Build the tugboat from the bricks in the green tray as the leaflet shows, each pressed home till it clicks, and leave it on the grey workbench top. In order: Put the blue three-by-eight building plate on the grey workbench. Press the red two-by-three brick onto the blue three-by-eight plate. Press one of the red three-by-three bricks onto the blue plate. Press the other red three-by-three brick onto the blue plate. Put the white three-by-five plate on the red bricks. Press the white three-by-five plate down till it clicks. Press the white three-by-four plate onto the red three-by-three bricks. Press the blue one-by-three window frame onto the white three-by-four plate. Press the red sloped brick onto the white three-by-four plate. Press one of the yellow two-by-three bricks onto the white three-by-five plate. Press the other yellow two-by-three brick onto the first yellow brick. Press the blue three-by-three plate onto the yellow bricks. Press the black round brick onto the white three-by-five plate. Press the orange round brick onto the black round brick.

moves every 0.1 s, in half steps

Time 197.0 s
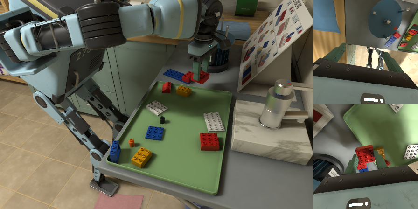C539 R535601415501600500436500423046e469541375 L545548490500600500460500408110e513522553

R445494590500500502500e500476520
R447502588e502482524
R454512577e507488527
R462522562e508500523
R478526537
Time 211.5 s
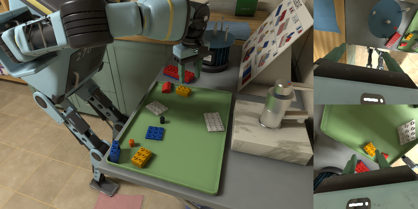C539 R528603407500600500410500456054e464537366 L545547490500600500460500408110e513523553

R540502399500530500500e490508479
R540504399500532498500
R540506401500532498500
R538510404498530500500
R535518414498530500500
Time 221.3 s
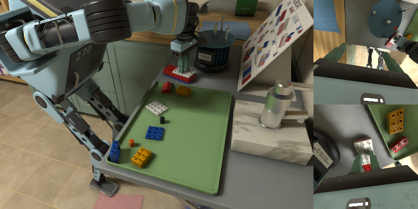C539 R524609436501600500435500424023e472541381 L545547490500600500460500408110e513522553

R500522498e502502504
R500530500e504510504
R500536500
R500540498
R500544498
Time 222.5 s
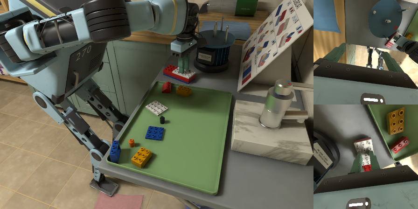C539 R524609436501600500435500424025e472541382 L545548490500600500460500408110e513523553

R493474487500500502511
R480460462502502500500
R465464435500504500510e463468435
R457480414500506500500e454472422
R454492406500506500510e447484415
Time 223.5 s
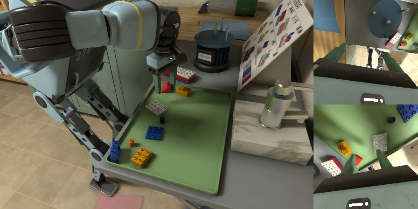C539 R504604397501600500429501430061e447536347 L545547490500600500460500408110e513522553

R465526433500506502500e451512457
R478526458498506502500e471510475
R490524479e489508489
R497514492
hold
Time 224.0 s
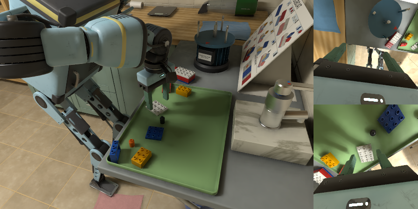C539 R498610387500600500426500432061e439538340 L545547490500600500460500408110e513523553

hold
R500506502
R500514504
R500524504
R500528504
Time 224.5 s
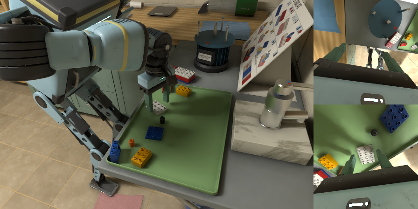C539 R498614387500600500426500433061e440539340 L545547490500600500460500408110e513523553

R498524502
R498516502
R500508500
hold
hold
R500500500500500500460
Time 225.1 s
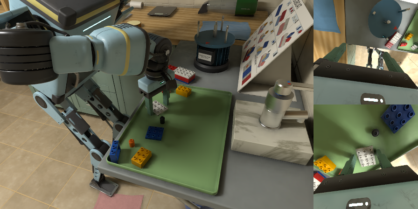C539 R498616388500600500426500432061e441541340 L545547490500600500460500408110e513523553

R500500500500500500460
R500500500500500500460
R500500500500500500460
R500500500500500500490
R500500500500500500490
R500500500500500500490
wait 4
R500490500
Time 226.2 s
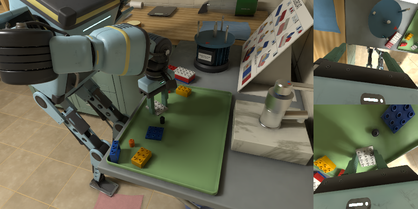C539 R498616388500600500426500432047e441541340 L545547490500600500460500408110e513523553

R500476502
R503460514
R507452531500498500500
R515456563500496500500e532468537
R519466588500494500500e550470553
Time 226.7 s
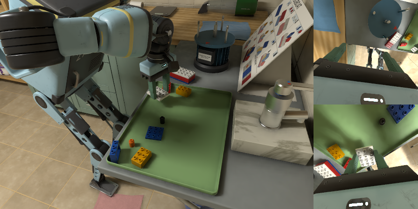C539 R500607395500600500427500431047e444536344 L545547490500600500460500408110e513523553

R523476602500494500500e561480566
R525484606500494500500e562486572
R523490608500494500500e558492574
R523490608502494500500e554494579
R523496608502492500500e551500581
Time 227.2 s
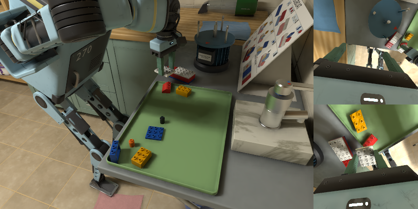C539 R507602427500600500432500427047e461532364 L545547490500600500460500408110e513523553

R525500606500492498500e547504586
R520510594500494498500e541510580
R516520577e531514565
R511526547502498500500e520516542
R506524517e510514515
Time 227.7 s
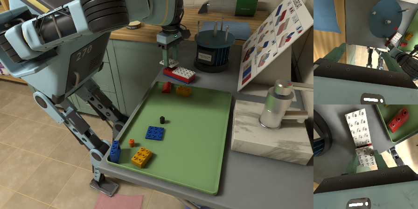C539 R512606447500600500435500424047e471535383 L545548490500600500460500408110e513523553

R500514502
R500504500
hold
R500500500
R500502500
R500506500
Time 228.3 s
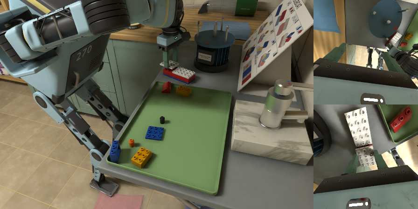C539 R512607447500600500435500424047e471536384 L545547490500600500460500408110e513523553

R500512500
R500514500
R500512500
R500510500
R500510500
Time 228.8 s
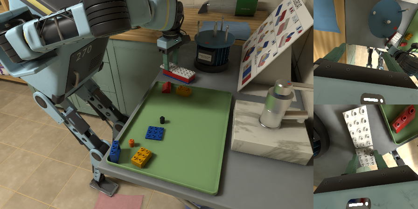C539 R512610447500600500435500424047e472538384 L545547490500600500460500408110e513522553

R500514500
R500520500500498500500
R500524500
R500528498
R500532498
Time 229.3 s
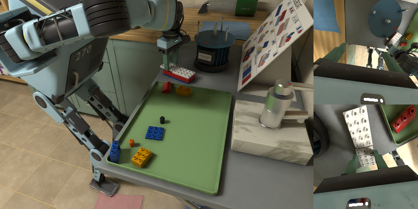C539 R512610447500600500435500424047e472538384 L544547490501600500460500408110e513522553

R500536498
hold
hold
hold
R498522498
R498510498
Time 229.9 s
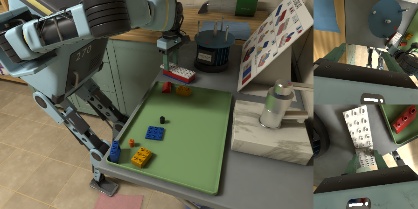C539 R512610447501600500435501424047e472538383 L545548490500600500460500408110e513523553

R498498500
R498488500
R500488500
hold
hold
R500500500
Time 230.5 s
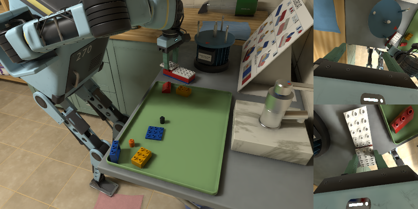C539 R512609447500600500436500424047e471538383 L545547490500600500460500408110e513522553

hold
R500502498
R500506498
R500510500
R500512500
R500512500502502498500
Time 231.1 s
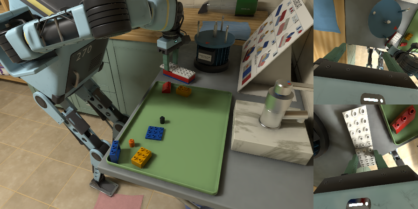C539 R512611446500600500436500424047e472538383 L545547490500600500460500408110e513522553

R500510500e500498500
R500514500
R500518500
R500522500
R500526500
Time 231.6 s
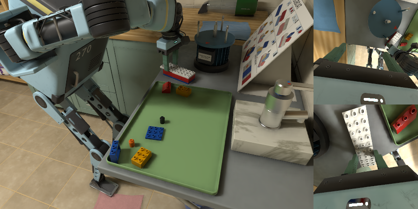C539 R512611446501600501435501424047e471538383 L545547490501600500460500408110e513522553

R500530500
R500530500
hold
hold
R500514500
R500504500500500502513
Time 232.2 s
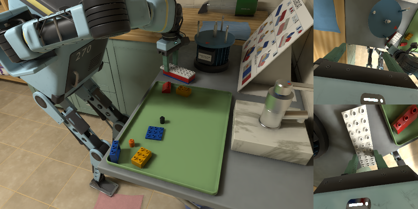C539 R512612446501600501435501424047e472538383 L545547490500600500460500408110e513522553

R500502500
R500500500
hold
hold
hold
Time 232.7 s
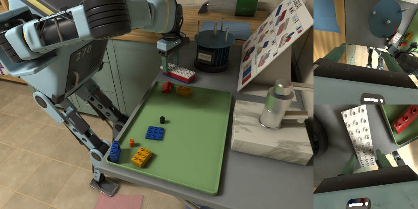C539 R512612446501600501435501424060e472539383 L545547490500600500460500408110e513522553

R500490500
R500478498
R495464486500498500500
R489458471500496500500
R478462444500492500500e471472451
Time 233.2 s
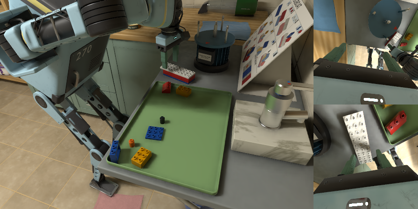C539 R511605443501600501436501423060e469535379 L545547490500600500460500408110e513522553

R468472421500488500500e460478430
R464482407500484500500e453490416
R464490403500484500500e447492417
R462496401498484502500
R462496403498484502500
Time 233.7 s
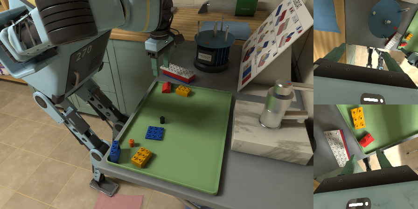C539 R501600419501600501448501415060e456532358 L545547490500600500460500408110e513522553

R462498403500484502500
R462500401500484500500e428510429
R462500401498484500500e425510435
R462498403498484502500e424512442
R462496403500482502500e420516446
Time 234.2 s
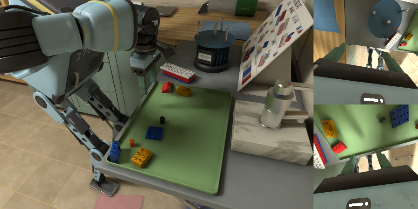C539 R491600395501600500460501408060e435535339 L545548490500600500460500408110e513523553

R464498401500482500500e416520450
R464498401500484500500e415522457
R462498403498484500500
R462498403498484500500
R464500403500484500500
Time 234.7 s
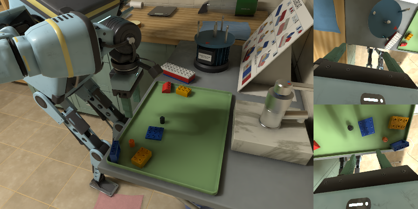C539 R480599365501600500477500403060e412542327 L545547490500600500460500408110e513523553

R464502403500484500500
R464508405498484500500e430522487
R467514417498484500500e447518493
R473520434498486502500e457520494
R483524457498490502500e476516497
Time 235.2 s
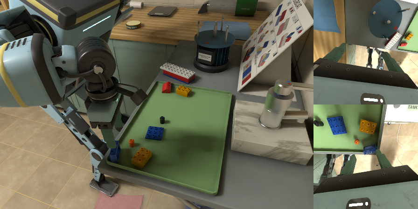C539 R470602342500600500491500400060e395549324 L545547490500600500460500408110e513523553

R494522481500492500500
R499512494
hold
hold
R500508502
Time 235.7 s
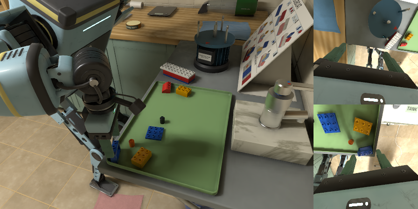C539 R469605340500600500495500400060e394550324 L545547490500600500460500408110e513523553

R500518504
R500530504
R500538502
R500534500
R500522500
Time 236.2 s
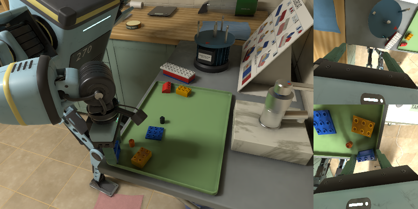C539 R469613340500600500495500400060e394552324 L545547490500600500460500408110e513523553

R500510500
hold
hold
R500500500500500500460
R500500500500500500460
R500500500500500500460
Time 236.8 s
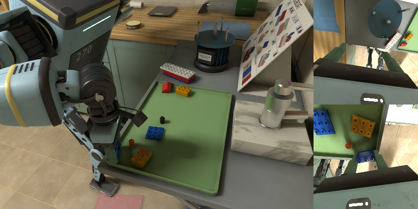C539 R469614340500600500495500400047e394553324 L545547490500600500460500408110e513523553

R500500500500500500490
R500500500500500500490
R500500500500500500490
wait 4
R500488500
R500476502
R505464510
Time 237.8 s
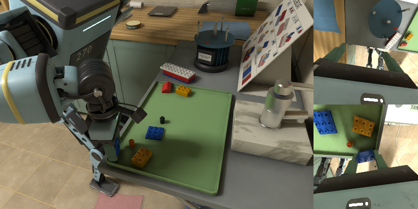C539 R469610340500600500495500400047e394552324 L545547490500600500460500408110e513523553

R510456523500504500500
R521458550500508500500e535468506
R532466575498512502500
R540476590500516502500
R540486594500518500500
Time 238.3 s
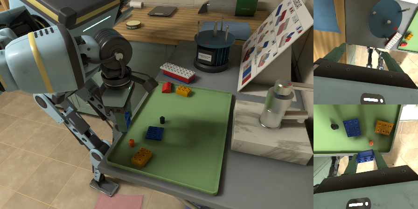C539 R477601358500600500484500401047e406545326 L545547490500600500460500408110e513523553

R540492594500518500500
R540494596502518500500e582470530
R542494598502518500500e582468536
R542492596500518500500e583472542
R542494596500518500500e581478546
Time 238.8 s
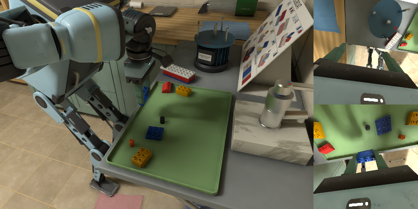C539 R488599382499600499469499405047e428537334 L545547490500600500460500408110e513523553

R542494596500516498500e580480552
R542494596500516498500e576480558
R540494596502518500500e573482565
R540494596502518500500e570486569
R542494596500518498500e566486574
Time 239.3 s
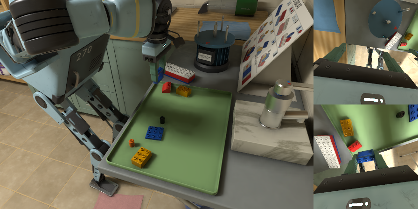C539 R501597411500600500452500412047e450532351 L545547490500600500460500408110e513523553

R542496596500518498500e562490578
R542496596500516500500e557492583
R542500596500516500500
R540504594500518498500
R535514581502516498500
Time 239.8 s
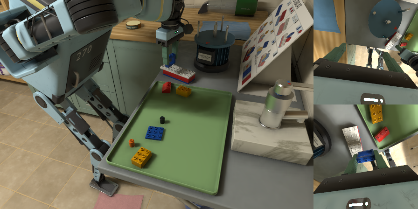C539 R512598437500600499438499421047e466531374 L545547490500600500460500408110e513522553

R529522563502512498500
R518524536
R505524514
R500514502500500500500
hold
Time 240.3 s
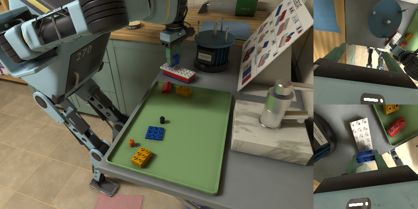C539 R515603444500600500435500424047e470535383 L545547490500600500460500408110e513523553

hold
R500506498
R500512498e500500500
R500514498
R500510500502502500500
R500510500
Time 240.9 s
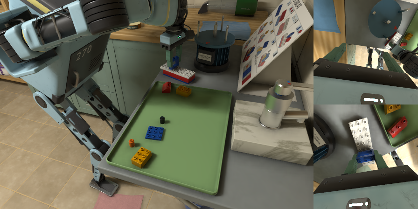C539 R515605444500600500435500424047e470536382 L545547490500600500460500408110e513522553

R500510500
R500510500
R500514500
R500516500
R500514500
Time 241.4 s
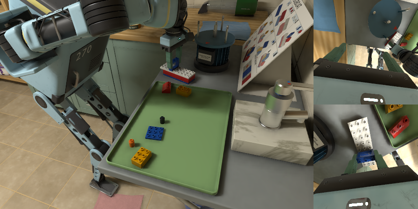C539 R515606444501600501434501425047e471536382 L545547490500600500460500408110e513522553

hold
hold
R500508500
R500502500500500500513
hold
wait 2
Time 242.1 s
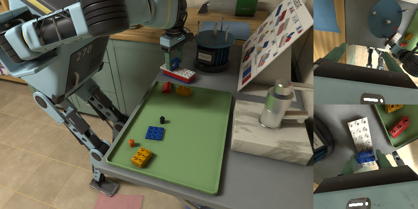C539 R515607444501600501434501425060e471537382 L545547490500600500460500408110e513522553

hold
hold
R500490500
R500476500
R500458500
R500446496500498500500e490472501
